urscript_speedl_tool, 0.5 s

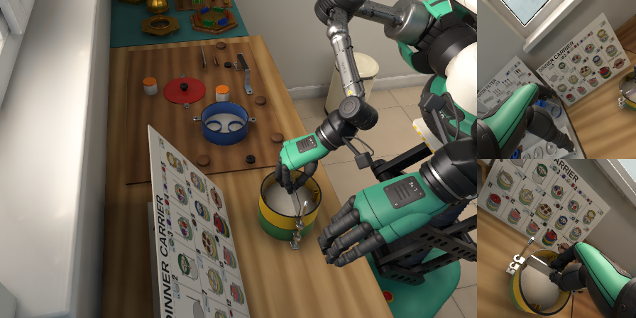R 136 674 532, -5 100 -2, -99 -5 -14, 0, tips 15 39 124, 24 51 126, 6 52 125, -10 43 56, -22 41 51. L 195 487 294, 0 100 0, 98 0 19, 96, tips 15 12 123, 21 -106 124, 4 -106 125, -13 -107 122, -28 -104 102. Base. Camera 802, 2 74 67, 100 -2 0

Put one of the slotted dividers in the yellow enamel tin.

speedl(in_tool([0.000, -0.003, 0.006, 0.00, 0.00, 0.00]), a=5) # right
rq_move(255) # right
set_thumb([0.000, 0.000, 0.000]) # right
set_index([0.000, 0.000, 0.000]) # right
set_middle([0.000, 0.000, 0.000]) # right
set_ring([0.000, 0.000, 0.000]) # right
set_little([0.000, 0.000, 0.000]) # right
speedl(in_tool([0.000, 0.000, 0.000, 0.00, 0.00, 0.00]), a=5) # left
rq_move(0) # left
set_thumb([0.000, 0.000, 0.000]) # left
set_index([0.000, 0.000, 0.000]) # left
set_middle([0.000, 0.000, 0.000]) # left
set_ring([0.000, 0.000, 0.000]) # left
set_little([0.000, 0.000, 0.000]) # left
set_base([0.000, 0.000, 0.000])
